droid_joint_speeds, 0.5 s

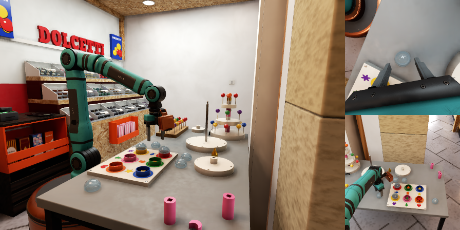R joints -19 -9 122 0 66 41, 513 154 831, 0 0 -100, 37 93 0, 64. Camera 1221 -545 1101, -64 75 -15, 76 65 1

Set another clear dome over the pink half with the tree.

[0.00, 0.03, 0.06, 0.00, -0.08, 0.00, 0.42]
